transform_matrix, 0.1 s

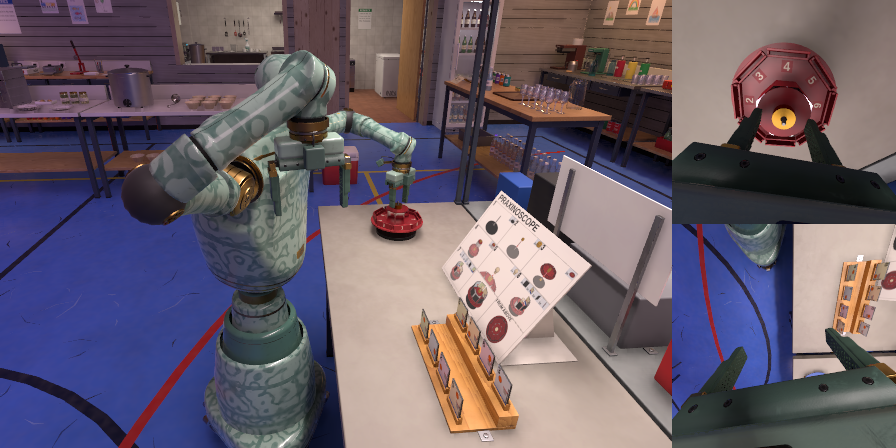R 323 -374 420, 2 0 -100, 85 53 1, 110. L 393 388 123, 0 0 -100, 53 84 0, 60. Base. Camera 550 -1024 715, -24 87 -44, 96 27 0
right matrix: -0.532 0.847 0.015 0.323 0.847 0.532 0.003 -0.374 -0.006 0.014 -1.000 0.420; gripper: 0.110
left matrix: -0.845 0.535 -0.003 0.393 0.535 0.845 -0.001 0.388 0.002 -0.003 -1.000 0.123; gripper: 0.060
base: 0.000 0.000 0.000

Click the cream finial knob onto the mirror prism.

right matrix: -0.532 0.847 0.016 0.323 0.847 0.532 0.003 -0.374 -0.007 0.015 -1.000 0.420
left matrix: -0.835 0.550 0.009 0.400 0.549 0.835 -0.008 0.383 -0.012 -0.001 -1.000 0.159; gripper: 0.062
